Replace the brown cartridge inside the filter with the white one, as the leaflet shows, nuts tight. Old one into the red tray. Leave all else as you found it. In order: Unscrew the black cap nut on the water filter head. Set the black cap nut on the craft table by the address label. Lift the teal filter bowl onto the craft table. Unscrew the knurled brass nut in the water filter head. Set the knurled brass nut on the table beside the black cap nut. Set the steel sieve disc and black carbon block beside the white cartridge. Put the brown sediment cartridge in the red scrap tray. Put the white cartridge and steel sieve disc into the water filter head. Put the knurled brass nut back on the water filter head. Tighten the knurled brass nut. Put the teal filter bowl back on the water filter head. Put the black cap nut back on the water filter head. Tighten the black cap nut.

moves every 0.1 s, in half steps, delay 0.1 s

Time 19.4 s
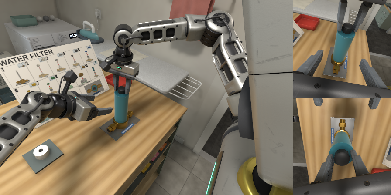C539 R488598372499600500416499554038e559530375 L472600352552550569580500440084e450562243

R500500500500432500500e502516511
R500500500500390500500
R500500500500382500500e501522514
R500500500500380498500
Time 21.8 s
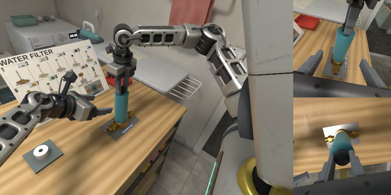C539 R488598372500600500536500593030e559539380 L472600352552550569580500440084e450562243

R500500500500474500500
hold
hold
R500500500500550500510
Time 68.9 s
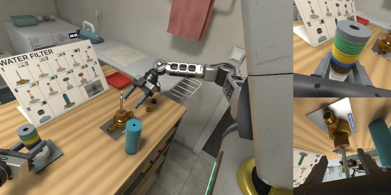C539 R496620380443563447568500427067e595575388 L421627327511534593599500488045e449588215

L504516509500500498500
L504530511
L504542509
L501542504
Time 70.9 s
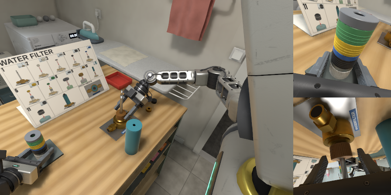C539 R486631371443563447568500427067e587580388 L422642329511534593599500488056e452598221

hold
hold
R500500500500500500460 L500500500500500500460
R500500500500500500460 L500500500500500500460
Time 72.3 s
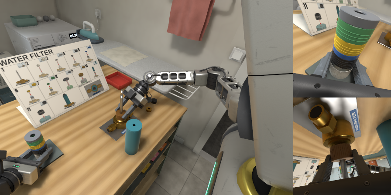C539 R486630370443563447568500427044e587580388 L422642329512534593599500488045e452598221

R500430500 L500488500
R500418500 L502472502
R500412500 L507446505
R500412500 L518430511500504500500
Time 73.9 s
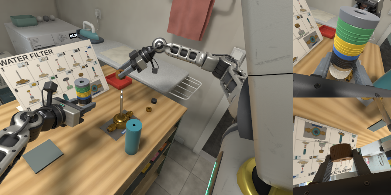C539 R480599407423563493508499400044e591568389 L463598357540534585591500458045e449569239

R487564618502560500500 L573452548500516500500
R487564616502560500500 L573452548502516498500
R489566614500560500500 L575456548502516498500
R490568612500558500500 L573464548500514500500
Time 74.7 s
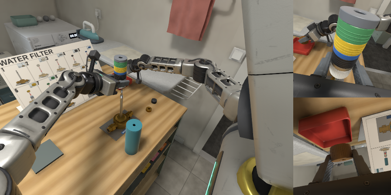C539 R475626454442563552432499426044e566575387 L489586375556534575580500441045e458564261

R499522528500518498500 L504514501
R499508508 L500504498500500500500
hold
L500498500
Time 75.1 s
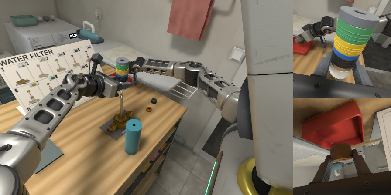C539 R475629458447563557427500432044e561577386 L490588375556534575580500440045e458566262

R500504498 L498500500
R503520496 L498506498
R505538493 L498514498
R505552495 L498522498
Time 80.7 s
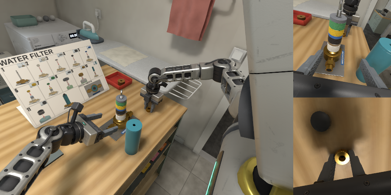C539 R522648400500600500581500441030e590570389 L480618344560541569575500434084e448578236

L562454416488516510500
L562464438490512508500
L548476460495510505500
L528488481
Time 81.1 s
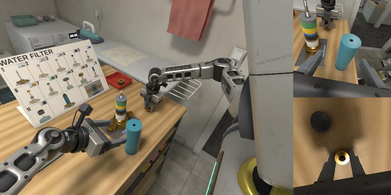C539 R522648400500600500581500441030e590570389 L491610330563549560569500428084e447566227

L509498496498502500500
L502500500
hold
R498496500
R498476500
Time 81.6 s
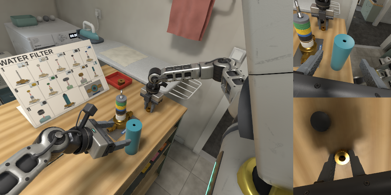C539 R522648400500600500581500441030e590570389 L493609329563550559569500427084e447565227

R498450498500498500500
R493424493500486500500
R484406487500472500500
R470394476500452500500
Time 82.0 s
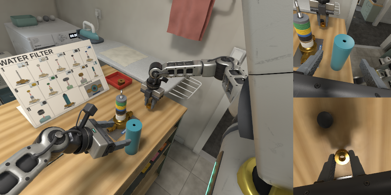C539 R521635399500600500585500447030e591566389 L493609329563550559569500427084e447565227

R459388468500436500500
R454388463500424500500e459462501
R450390460500418500500e447458499
R445396455500410498500e440458495
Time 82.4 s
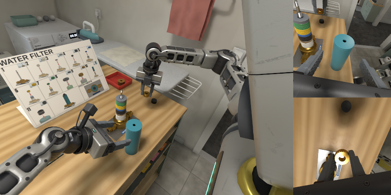C539 R512611392500600500600500494030e583558389 L493609329563550559569500427084e447565227

R440404450500402500500e435456490
R438420448500394500500
R436438448500392500500
R434464447500392500500
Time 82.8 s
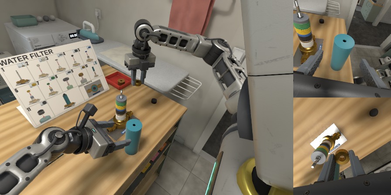C539 R500592381500600500577500564030e568551386 L493609329563550559569500427084e447566227

R438488450500398500500
R456512464500426500500
R477526480500458500500
R491522492500482502500
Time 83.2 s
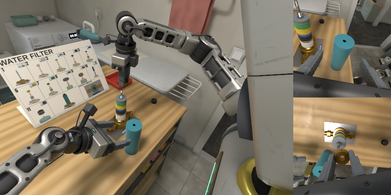C539 R488591372501600500524500597030e558551383 L493609329563550559569500427084e447566227

R498508500500494502500
hold
hold
R498506500500486500500
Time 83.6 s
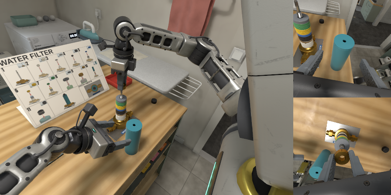C539 R488593372500600500519500598030e558552383 L493609329563550559569500427084e447566227

R498514500500472498500
R498520500500474498500
R500522500500486500500
R500524500500494500500
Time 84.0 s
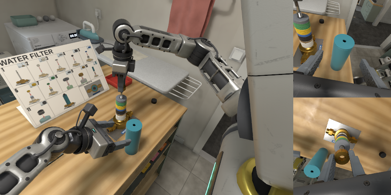C539 R487596372501600500503500600030e557554384 L493609329563550559569500427084e447566227

R500524500e504506503
R500526500e504506503
R500526500e504508503
R500524500e504510503
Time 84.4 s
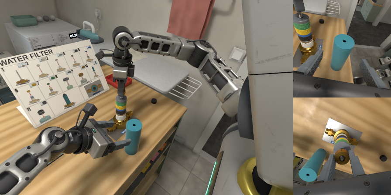C539 R487601372500600500502500600030e558555384 L493609329563550559569500427084e447565227

R500520500500508500500e504508503
R500512500500550500500e502502500
R500504500500594500500e502498500
R500502500500614500500
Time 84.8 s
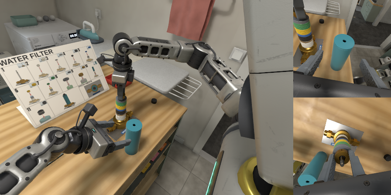C539 R487605372500600500527500596030e558556384 L493609329563550559569500427084e447565227

R500502500500618500500
R500502500500620500500e502492498
R500502500500620500500
R500502500500620500500
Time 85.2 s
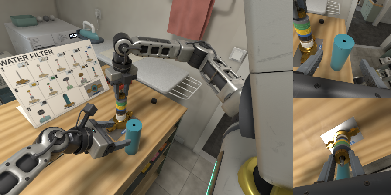C539 R487605372500600500591500540030e558555384 L493609329563550559569500427084e447566227

R502502500500620500500
R500502500500618500500e502488498
R500502500500618500500
R500502500500620500500
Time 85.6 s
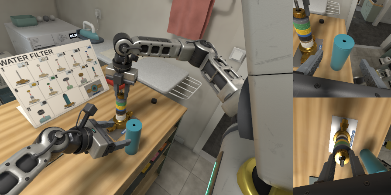C539 R487605372500600500589500455030e559553384 L493609329563550559569500427084e447565227

R500502500500620498500
R500502500500620498500
R500502500500620500500
R500502500500620500500e502490498
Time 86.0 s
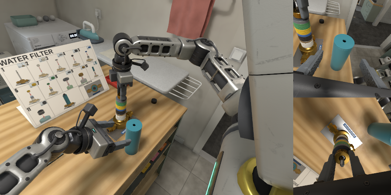C539 R487605372500600500531500405030e558552384 L493609329563550559569500427084e447565227

R500502500500618500500
R500502500500618500500
R502502500500620500500e500490498
R502502500500620498500
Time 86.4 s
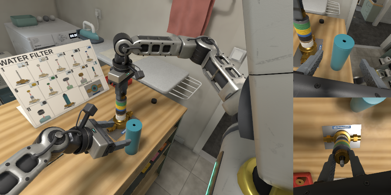C539 R487605372500600500437500422030e559550383 L493609329563550559569500427084e447565227

R502502500500620498500
R502502500500620500500e501486496
R502502500500620500500
R502502500500620498500
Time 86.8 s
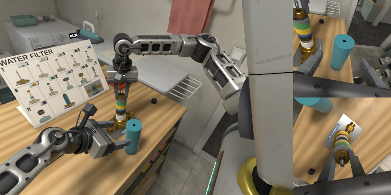C539 R487605372500600500400500501030e559547383 L493609329563550559569500427084e447566227

R502502500500618498500
R502502500500618500500
R502502500500612500500e499486496
R502502500498570498500
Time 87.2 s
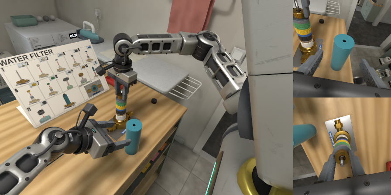C539 R487605372500600500437500578030e559545382 L493609329563550559569500427084e447565227

R502502500498526498500
hold
R502502500500500500500
hold
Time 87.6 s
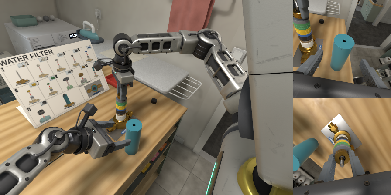C539 R487605372500600500455500589030e559544382 L493609329563550559569500427084e447565227

hold
R502502500500450500510
R502502500500400500509
R502502500500380498500
R500500500500380500500
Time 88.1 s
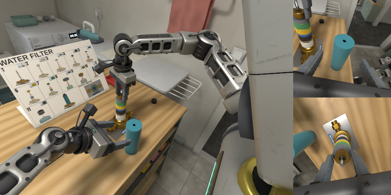C539 R488606372500600500420500559039e559547382 L493609329563550559569500427084e447565227

R498498500500380500500e500508502
R500500500500380500500
R500498500500380500500
R500500502500382500500
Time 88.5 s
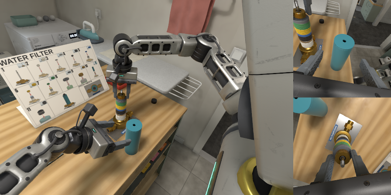C539 R488605372500600500403500474039e559549383 L493609329563550559569500427084e447565227

R500500502498382500500e500508502
R500500500498380500500
R500500498500380502500
R500500500500380502500
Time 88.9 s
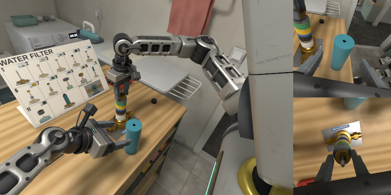C539 R488605372500600500459500409039e559551384 L493609329563550559569500427084e447565227

R500500500500382500500e500502500
R500500500500382500500
R498500500500380500500
R500500500500380500500
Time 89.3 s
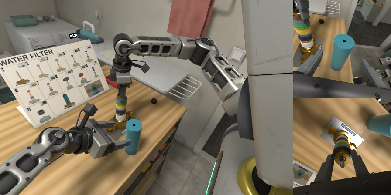C539 R488605372500600500545500411039e559553384 L493609329563550559569500427084e447565227

R500500500500380500500
R500500500500382500500
R500500500498382500500e500500500
R500500500500380500500
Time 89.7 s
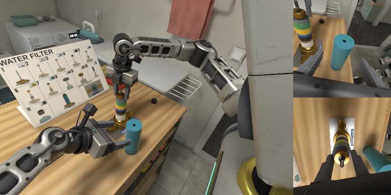C539 R488605372500600500598500479039e558554384 L493609329563550559569500427084e447565227

R500498500500380500500
R500500500500382500500
R500500500500382500500
R500502500500396500461
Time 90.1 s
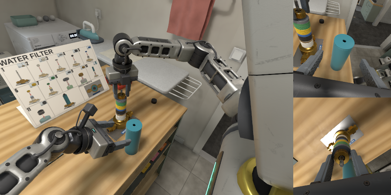C539 R488605372500600500578500563039e558556384 L493609329563550559569500427084e447565227

R500500500500478500500
R500500500500568500500e500488498
R500500500500612500500
R500500500500620500500
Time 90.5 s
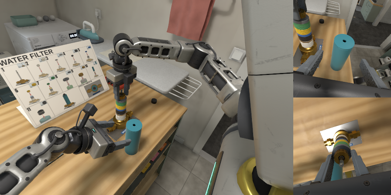C539 R488605372500600500580500560036e558555384 L493609329563550559569500427084e447566227

R502500500500620500500
R502500500500618500500
R502500500500618500500
R502500500500620500500e500488498
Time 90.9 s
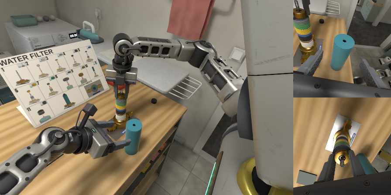C539 R487605372500600500597500475030e558554384 L493609329563550559569500427084e447565227

R502500500500620500500
R502500500500620500500
R502500500500620500500
R502500500500620500500
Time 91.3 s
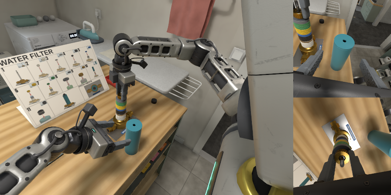C539 R487605372500600500551500414030e559553384 L493609329563550559569500427084e447565227

R502500500500620500500e500488498
R502500500500618498500
R502500500500618498500
R502500500500620500500
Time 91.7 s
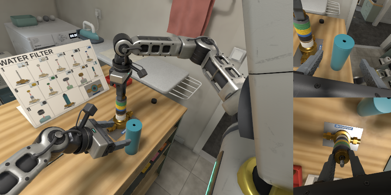C539 R487605372500600500456500410030e559551383 L493609329563550559569500427084e447565227

R502500500500620500500e501486496
R502500500500620498500
R502500500500620498500
R502500500500618498500
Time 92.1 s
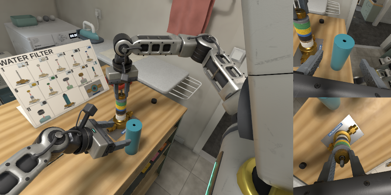C539 R487605372500600500402500479030e559548383 L493609329563550559569500427084e447566227

R502500500500618498500
R502500500500620498500e499486496
R502500500500620498500
R502500500500612498500
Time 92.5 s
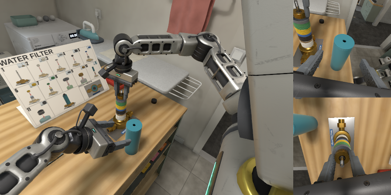C539 R488605372500600500422500562030e559546382 L493609329563550559569500427084e447565227

R500500500500570500500
R500500500500526500500
hold
hold
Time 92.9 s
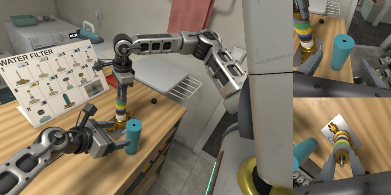C539 R488606372500600500455500589030e559545382 L493609329563550559569500427084e447565227

R502500500498450500510
R500500500498400500509e500506502
R500500500500382500500
R500500500500382500500
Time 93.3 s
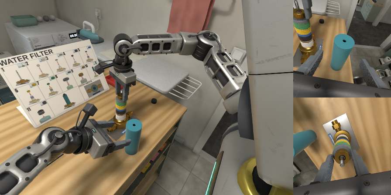C539 R488606372500600500419500559039e559546382 L493609329563550559569500427084e447565227

R500500500500380500500
R500500500500380500500
R500500500500380500500
R500500500500382500500e502508502
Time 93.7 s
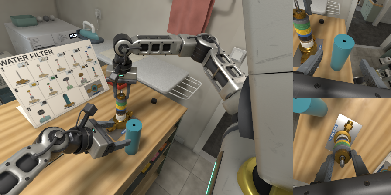C539 R488605372500600500403500474039e559549383 L493609329563550559569500427084e447565227

R500500500500382502500
R500500500500380502500
R500500500500380500500
R500500500500380500500e498502500
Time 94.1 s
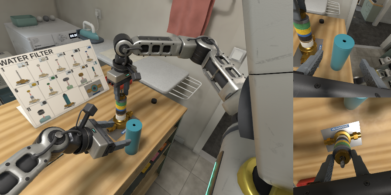C539 R488606372500600500459500409039e559552384 L493609329563550559569500427084e447565227

R500500500500382500500
R500500500500382500500
R500500500500380500500
R500500500500380500500
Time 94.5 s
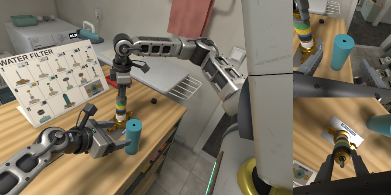C539 R488605372500600500545500411039e559553384 L493609329563550559569500427084e447565227

R500500500500380500500
R500500500500382500500e500500500
R500502500500382500500
R500500500500380500500
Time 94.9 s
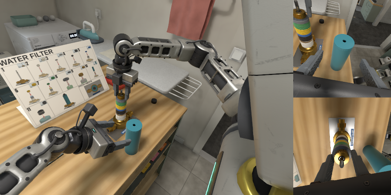C539 R488605372500600500598500479039e559554384 L493609329563550559569500427084e447565227

R500500500498380500500
R500500500500398500461
R500500500500480500500
R500500500500568500500
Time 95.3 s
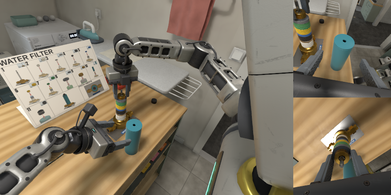C539 R488606372500600500585500552030e559556385 L493609329563550559569500427084e447565227

R500500500500612498500e500490498
R500500500500620498500
R502500500500620500500
R502500500500620500500
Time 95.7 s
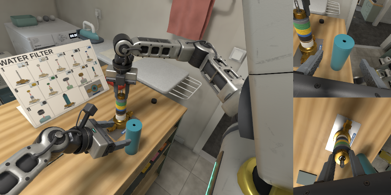C539 R488606372500600500599500486030e558555384 L493609329563550559569500427084e447565227

R502500500500618498500e500490498
R500500500500618498500
R500500500500620498500
R500500500500620500500e500490498
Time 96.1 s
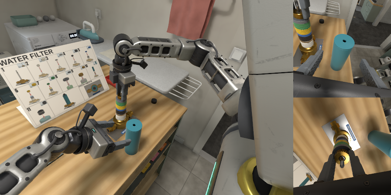C539 R488606372500600500552500414030e559553384 L493609329563550559569500427084e447565227

R502500500500620500500
R502500500500620500500
R500500500500620500500e501486496
R500500500500618500500
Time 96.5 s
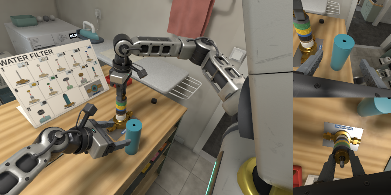C539 R488606372500600500455500411030e559550383 L493609329563550559569500427084e447565227

R500500500500618500500
R502500500500620500500
R502500500500620500500
R502500500500620500500
